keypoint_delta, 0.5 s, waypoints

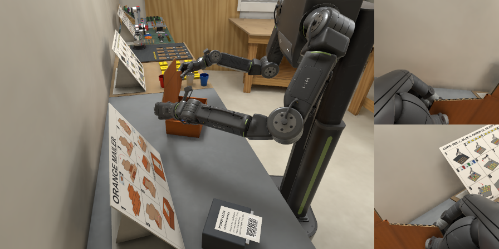R -35 492 1148, -49 42 -76, -84 -1 54, 0, tips 13 35 104, 17 45 105, 3 46 106, -10 48 102, -23 41 92. L -100 494 853, -12 42 90, 99 1 13, 0, tips 13 -34 103, 20 -43 105, 3 -45 105, -10 -47 102, -23 -42 92. Base. Camera 1463, 0 57 82, 100 1 0

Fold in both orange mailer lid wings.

R549503456455498532461498540t504529483i500484492m501489494r500496498l500500500 L565501519445498491447498481t503474486i496515492m501509496r500504499l500499500 B500501499
